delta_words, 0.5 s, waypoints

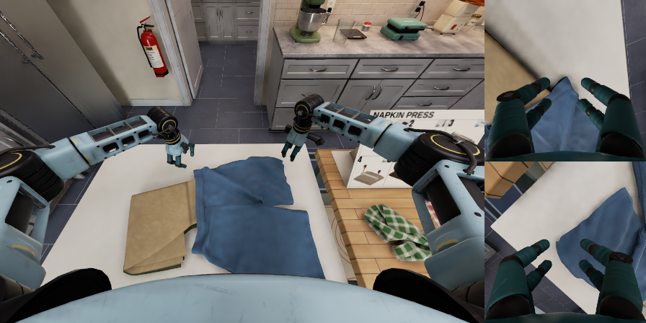R 208 536 430, 0 100 -1, -57 -1 -82, 43, tips 18 -30 131, 19 29 131, -19 30 131, -19 -30 131. L -244 551 408, -1 100 10, 37 -9 92, 44, tips 19 30 131, 19 -30 131, -19 -30 131, -19 30 131. Base. Head 0 54. Camera 668, 0 81 58, 100 0 0

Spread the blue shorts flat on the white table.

R left 39 down 19 away 37 ccw 12 close 6t500502500i500499500m500499500r500501500 L right 15 down 8 near 1 tipnear 4 ccw 20 tipright 1 close 8t500497500i500504500m500504500r500496500 B500500500 E499500
